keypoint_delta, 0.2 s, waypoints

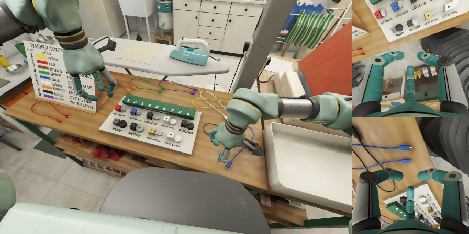R 175 495 244, 0 100 0, -97 0 -23, 34, tips 0 -25 133, 22 12 132, -22 12 132. L -235 302 345, 0 100 0, 99 0 -12, 34, tips 0 25 147, 21 -12 146, -21 -12 146. Base. Camera 1408, 0 78 63, 100 0 0

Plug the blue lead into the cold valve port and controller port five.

R502502505504501500495500498t500500500i500500500m500500500 L502502506505500498496500499t500500500i500500500m500500500 B501500500
